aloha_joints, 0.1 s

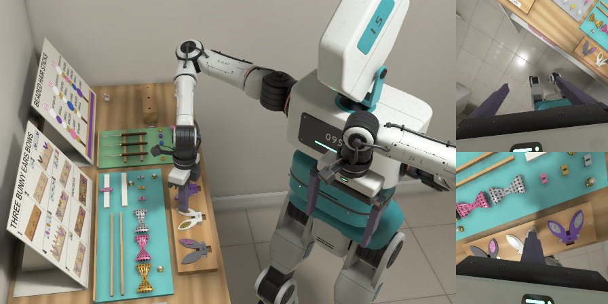R joints 92 91 -113 131 -105 71 112, 307 -366 38, 6 2 -100, -93 -35 -6, 0. L joints 134 37 -98 108 129 -97 72, 347 136 358, 0 0 -100, 0 -100 0, 128. Torso joints 363. Base. Camera 1140 437 1235, -60 -47 -65, -64 77 4
[2.337, 0.646, -1.702, 1.889, 2.255, -1.701, 1.248, 1.00, 1.613, 1.581, -1.971, 2.289, -1.841, 1.246, 1.961, 0.00, 0.363, 0.000, 0.000, 0.000]

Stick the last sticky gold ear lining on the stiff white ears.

[2.337, 0.646, -1.702, 1.889, 2.255, -1.701, 1.248, 1.00, 1.608, 1.578, -1.974, 2.286, -1.846, 1.240, 1.963, 0.00, 0.363, 0.000, 0.000, 0.000]
